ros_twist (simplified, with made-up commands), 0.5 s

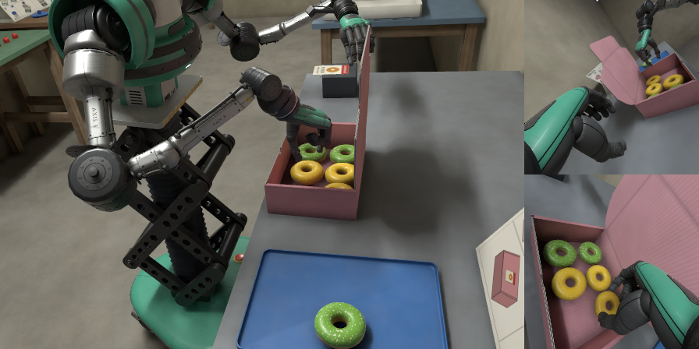R 415 -142 923, 1 -1 -100, 73 69 0, 24, tips 15 19 124, 16 74 125, 6 43 74, -10 40 66, -21 39 59. L 476 257 982, 18 -47 -86, -29 81 -50, 50, tips 15 -14 124, 21 -79 125, 4 -79 126, -13 -80 122, -28 -82 109. Base. Camera 571 -962 1442, -26 78 -56, 96 25 -10

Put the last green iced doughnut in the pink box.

right_twist: {linear: {x: 0.009, y: -0.244, z: 0.003}, angular: {x: 0.00, y: -0.01, z: -0.09}}
right_gripper: {position: 0.025}
right_thumb: {thumb_x: 0.000, thumb_y: 0.000, thumb_z: 0.000}
right_index: {index_x: 0.000, index_y: 0.000, index_z: 0.000}
right_middle: {middle_x: 0.000, middle_y: 0.000, middle_z: 0.000}
right_ring: {ring_x: 0.000, ring_y: 0.000, ring_z: 0.000}
right_little: {little_x: 0.000, little_y: 0.000, little_z: 0.000}
left_twist: {linear: {x: 0.000, y: 0.000, z: 0.000}, angular: {x: 0.00, y: 0.00, z: 0.00}}
left_gripper: {position: 0.050}
left_thumb: {thumb_x: 0.000, thumb_y: 0.000, thumb_z: 0.000}
left_index: {index_x: 0.000, index_y: 0.000, index_z: 0.000}
left_middle: {middle_x: 0.000, middle_y: 0.000, middle_z: 0.000}
left_ring: {ring_x: 0.000, ring_y: 0.000, ring_z: 0.000}
left_little: {little_x: 0.000, little_y: 0.000, little_z: 0.000}
cmd_vel: {linear: {x: 0.000, y: 0.000}, angular: {z: 0.000}}
